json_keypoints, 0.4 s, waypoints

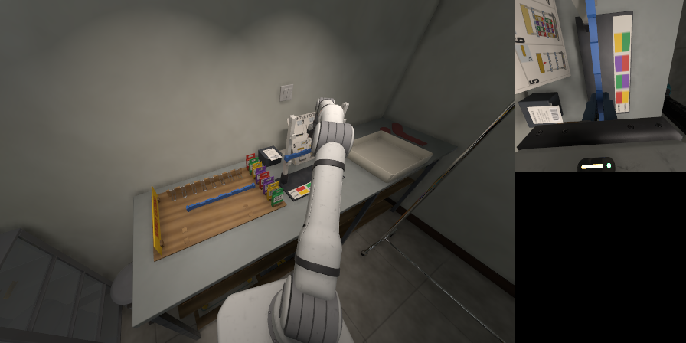R 671 -349 205, 0 0 -100, -97 -24 0, 10. Base. Head -14 41. Camera 6 129 715, 73 -18 -66, -24 -97 0
{"arm": {"points": [671.9, -349.0, 324.5, 685.9, -345.6, 204.5, 657.1, -352.7, 204.6]}, "base": [0.0, 0.0, 0.000], "head": [-0.247, 0.721]}

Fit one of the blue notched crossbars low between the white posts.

{"arm": {"points": [672.6, -348.7, 314.6, 681.9, -346.4, 194.6, 662.4, -351.2, 194.6]}, "base": [0.2, 0.0, 0.000], "head": [-0.248, 0.721]}
